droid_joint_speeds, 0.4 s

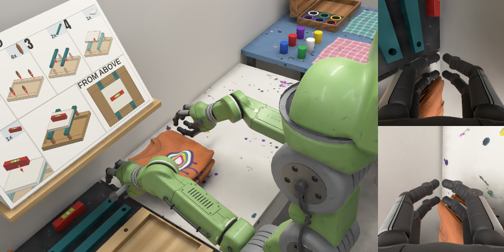R joints -6 -10 36 76 162 54 -10, 668 -146 891, 82 4 -57, -57 -3 -82, 3, tips 19 -10 147, 18 10 147, -18 10 146, -18 -10 146. L joints -4 -5 25 84 164 57 -14, 667 159 891, 82 -4 -58, 58 -3 82, 4, tips 18 10 147, 18 -10 146, -18 -10 146, -18 10 146. Torso joints 726. Base. Camera -50 626 1735, 52 -58 -63, -79 -61 -8

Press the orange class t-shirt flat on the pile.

[0.01, 0.09, 0.08, -0.24, 0.03, -0.10, 0.03, 0.97, 0.000, 0.000, 0.000, 0.000, 0.000, 0.000, 0.000, 0.000, 0.000, 0.000, 0.000, 0.000, 0.00, 0.18, -0.14, -0.08, 0.01, -0.04, 0.01, 0.97, 0.000, 0.000, 0.000, 0.000, 0.000, 0.000, 0.000, 0.000, 0.000, 0.000, 0.000, 0.000, -0.009, 0.000, 0.000, 0.000]
